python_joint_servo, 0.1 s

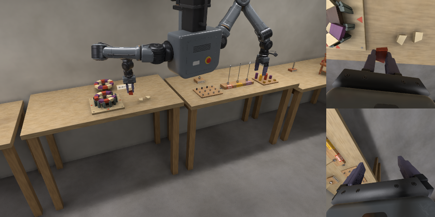R joints -17 139 -123 127 39 20 5, -111 -576 1107, 0 0 -100, -94 34 0, 94. L joints 100 63 -119 125 -71 -8 -47, 357 309 986, 0 0 -100, -28 -96 0, 29. Torso joints 510. Base. Camera -1149 907 1782, 74 -44 -51, -52 -86 -2
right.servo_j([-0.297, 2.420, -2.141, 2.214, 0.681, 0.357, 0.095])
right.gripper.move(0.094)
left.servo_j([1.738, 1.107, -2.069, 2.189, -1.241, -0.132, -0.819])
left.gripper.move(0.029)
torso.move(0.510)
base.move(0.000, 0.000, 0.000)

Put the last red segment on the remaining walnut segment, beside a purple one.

right.servo_j([-0.297, 2.419, -2.140, 2.214, 0.680, 0.355, 0.095])
left.servo_j([1.752, 1.120, -2.076, 2.047, -1.234, -0.086, -0.941])
left.gripper.move(0.021)
torso.move(0.511)
